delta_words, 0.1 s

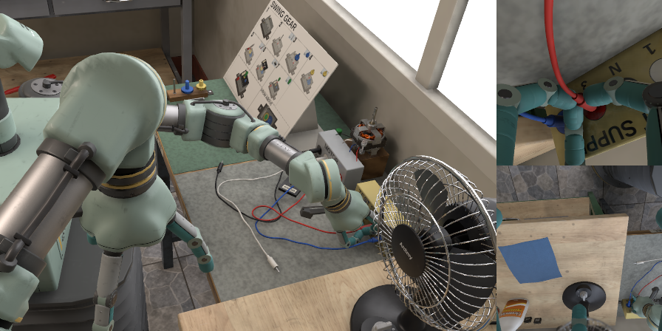R -96 484 368, -1 100 0, 24 0 97, 142, tips 0 -82 147, 71 41 147, -71 41 147. L 318 847 791, 56 80 21, -29 -5 95, 5, tips 0 13 132, 8 -6 131, -3 -8 132. Camera 881, 4 65 76, 100 -7 0

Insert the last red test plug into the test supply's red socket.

R right 1 L right 9 up 5 away 4 tipaway 1 ccw 3 tipright 3 open 16t500475479i473517469m522519468
